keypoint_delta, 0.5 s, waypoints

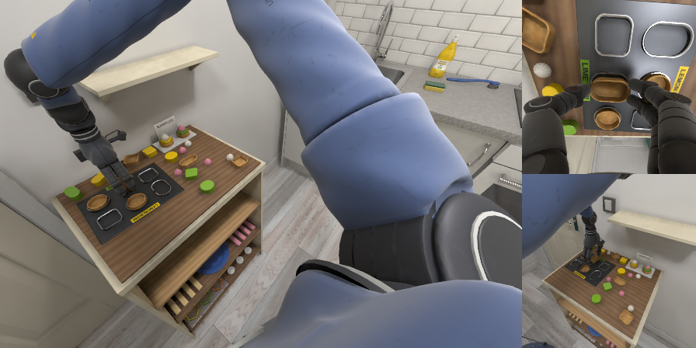R -464 507 466, -1 100 1, 75 2 -66, 62, tips 0 -43 176, 15 41 178, -15 42 178. Base. Camera 564, 0 71 70, 100 0 0

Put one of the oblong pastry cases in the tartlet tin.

R500514502512500490490500509t500511498i500491499m500490499 B500500500
